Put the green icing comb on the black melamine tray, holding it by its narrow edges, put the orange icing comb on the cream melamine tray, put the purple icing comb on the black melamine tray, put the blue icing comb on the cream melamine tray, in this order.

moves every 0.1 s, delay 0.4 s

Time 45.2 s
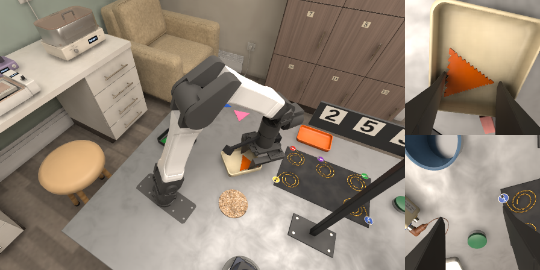C550 R630630287501600501419500558075 L539657355498600502475497597065

L495473510501503498508
L488479519501506499500
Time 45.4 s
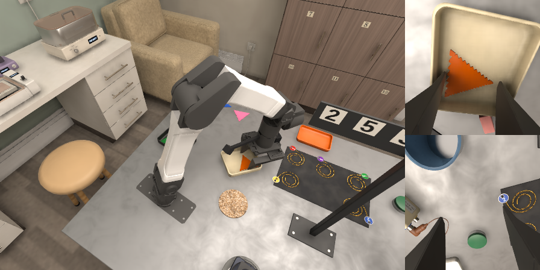C550 R630630287501600501419500558075 L538655354496600502475497597065

L480484528500508499500
L474489536500510499500
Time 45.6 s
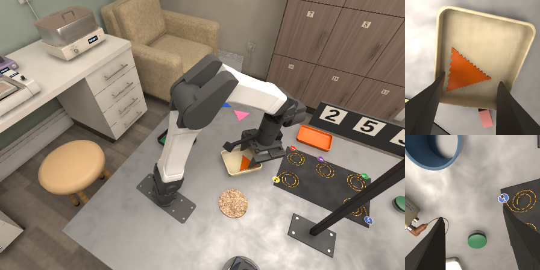C550 R630630287501600501419500558075 L538651355497600502475497597068

L470491541500513498500
L466494542500514499500
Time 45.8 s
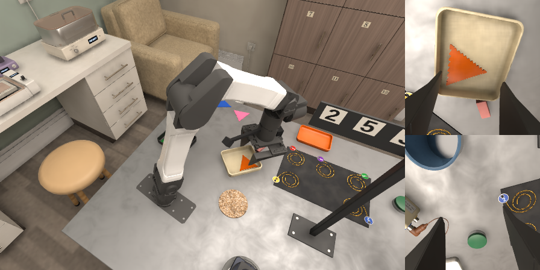C550 R630630287501600501419500558075 L537648356497600502477497597075

L464496542499514500500
L464498542498514500500
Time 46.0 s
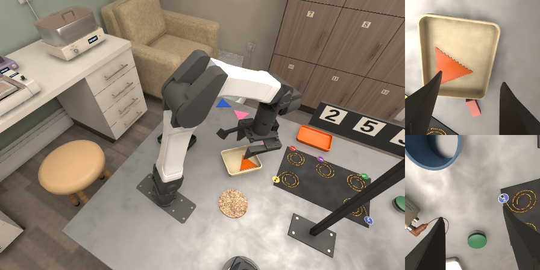C550 R630630287501600501419500558075 L532646364497600502484497599075

L464498541498514500500
L466499542499514500500
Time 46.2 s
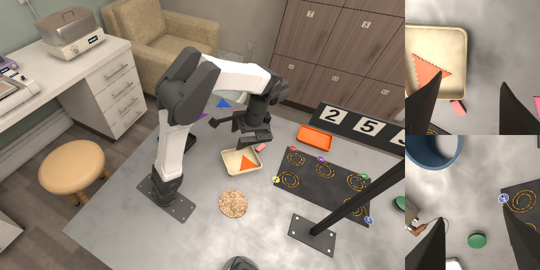C550 R630630287501600501419500558075 L526645372498600503493497600075

L468501544499514499500
L468505545498514499500
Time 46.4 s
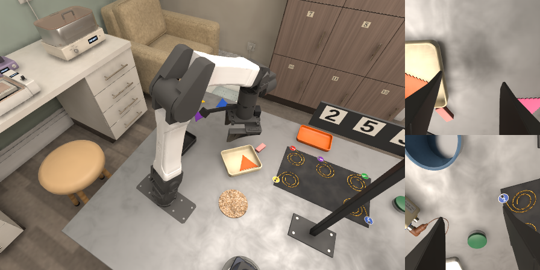C550 R630630287501600501419500558075 L519645380498600502502498600075

L467510543498514500500
L470513538498512500500
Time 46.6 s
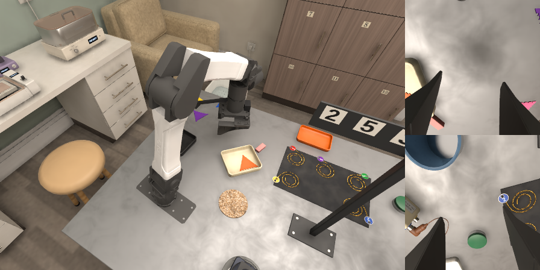C550 R630630287501600501419500558075 L513645388498600502511498599075

L475514532499510500500
L483512525500508499500
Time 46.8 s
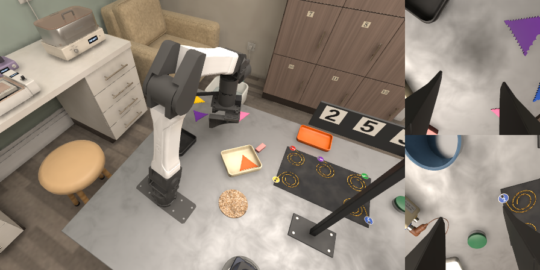C550 R630630287501600501419500558075 L507645396499600502520498598075

L489510519500505499500
L495506512
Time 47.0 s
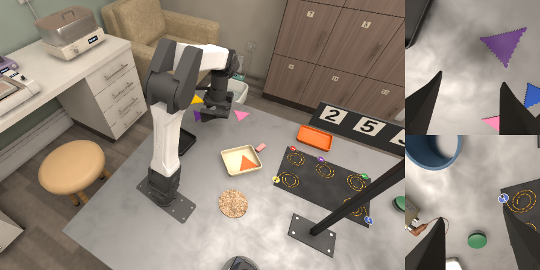C550 R630630287501600501419500558075 L500647403498600500528500596075

L499504508500501499500
hold
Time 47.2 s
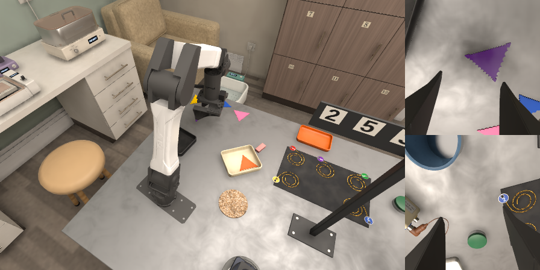C550 R630630287501600501419500558075 L496650407498600500534501594075

hold
L504507503
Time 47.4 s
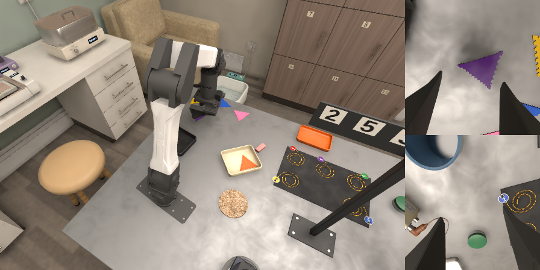C550 R630630287501600501419500558075 L495651409498600500535501594075

L506512502500500499497
L507518500499499499500
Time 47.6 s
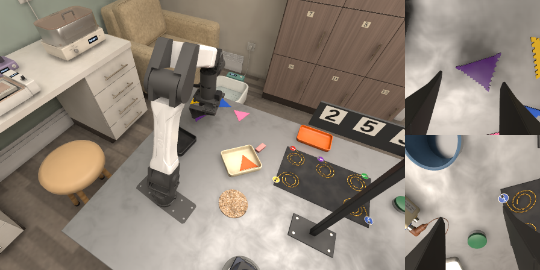C550 R630630287501600501419500558075 L495651410498600500536501593075

L506522497
L505522496
L503520496
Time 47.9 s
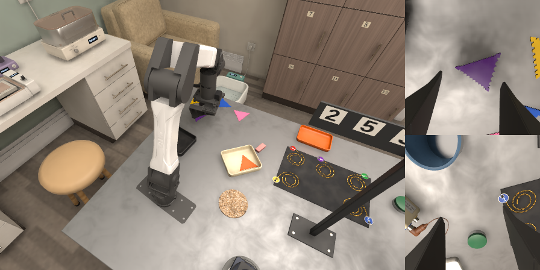C550 R630630287501600501419500558075 L495651410498600500536500593075

L502516497
L502513497
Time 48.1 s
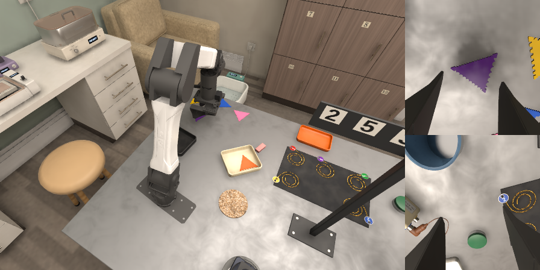C550 R630630287501600501419500558075 L496654411499600501535500594072

L502509497498499500497
L502507497498499500497
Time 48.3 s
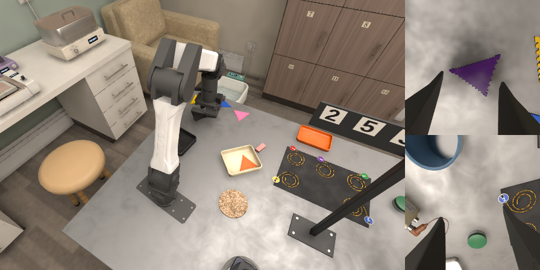C550 R630630287501600501419500558075 L497657410499600500535500594072

hold
L502507498
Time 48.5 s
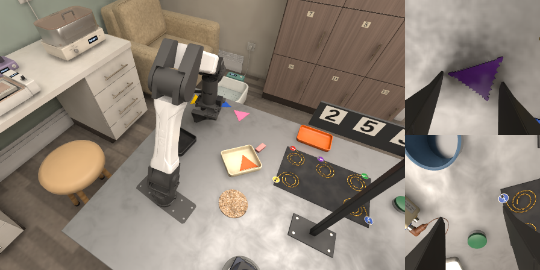C550 R630630287501600501419500558075 L497659410499600500535500594072

hold
hold
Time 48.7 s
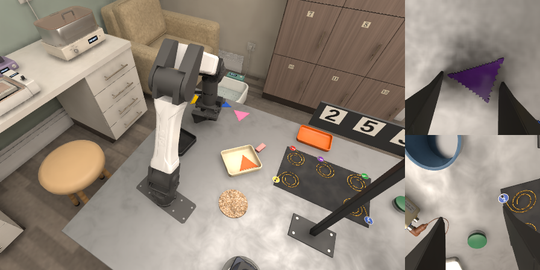C550 R630630287501600501419500558075 L497659410499600500535501594069

L502507498498500500497
hold
L502507498499500500497
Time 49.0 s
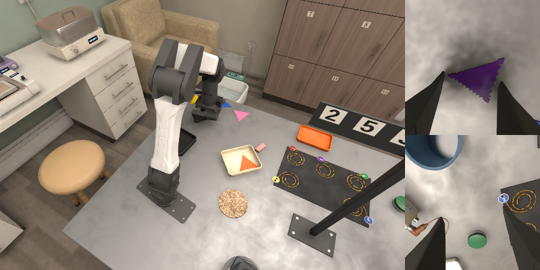C550 R630630287501600501419500558075 L497659410499600500535501594069

hold
L502508498498500500497
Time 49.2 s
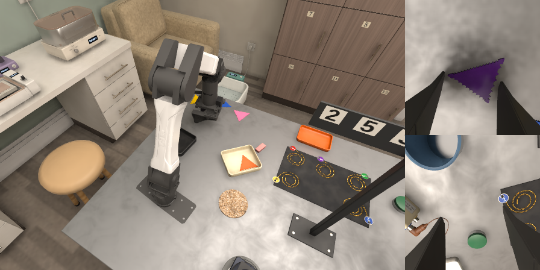C550 R630630287501600501419500558075 L497659410498600500535501594066

hold
L502507498499500500497
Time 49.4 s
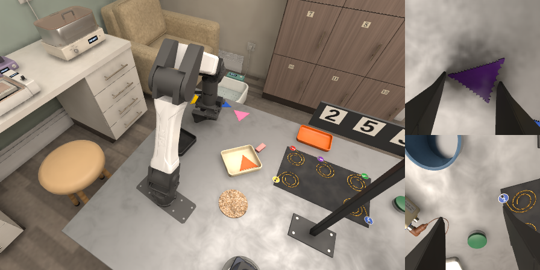C550 R630630287501600501419500558075 L497659410498600500535501594063

hold
hold
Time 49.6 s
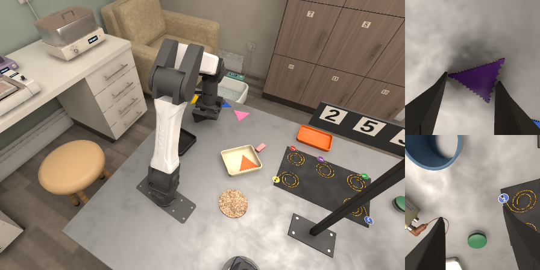C550 R630630287501600501419500558075 L497659410498600500535501594060

hold
L503497498
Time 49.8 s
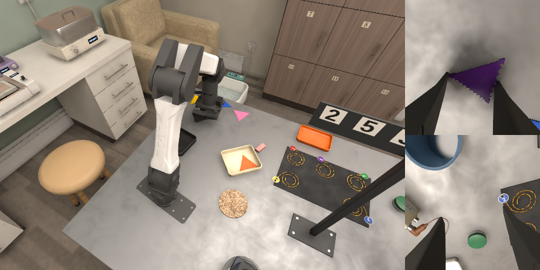C550 R630630287501600501419500558075 L497659410498600500535501594059

L503487498
L500477494
L498470491
L494468483502500498500
L489470474
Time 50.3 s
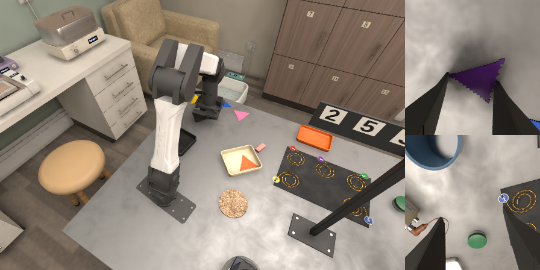C550 R630630287501600501419500558075 L497659409498600499535502594059

L482479462501501499500
L477488453
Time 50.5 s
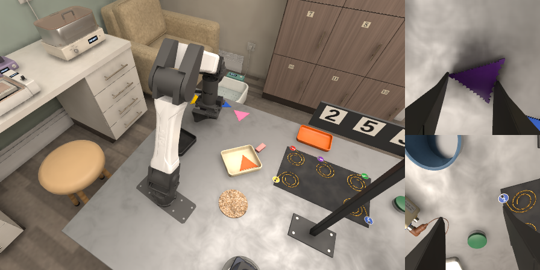C550 R630630287501600501419500558075 L496656408497600497535504594059

L474496449499501500500
L473501449499501500500
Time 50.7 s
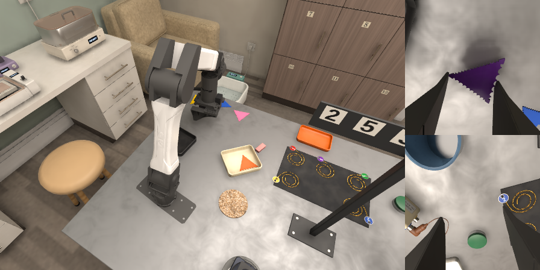C550 R630630287501600501419500558075 L495650405498600499535502594059

L476506455
L481510463
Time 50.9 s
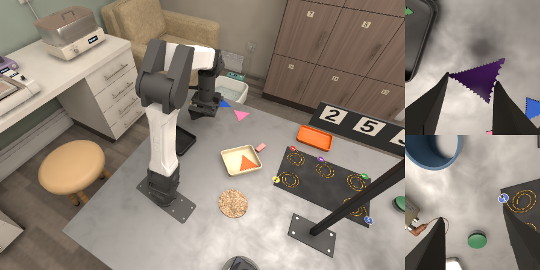C550 R630630287501600501419500558075 L493647400499600500535501594059

L487510474501501500500
L490508482
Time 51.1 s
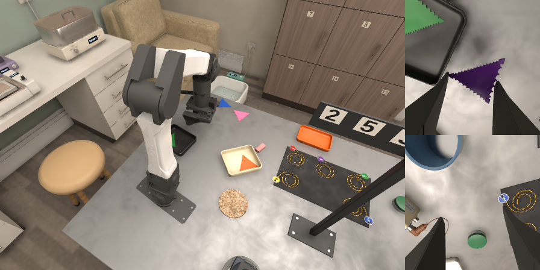C550 R630630287501600501419500558075 L487646389498600499536501593059

L494505491
hold
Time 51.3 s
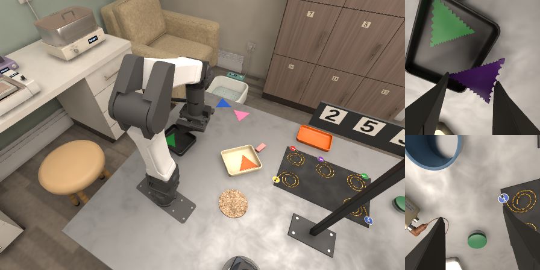C550 R630630287501600501419500558075 L483647381498600499536502593059

hold
hold
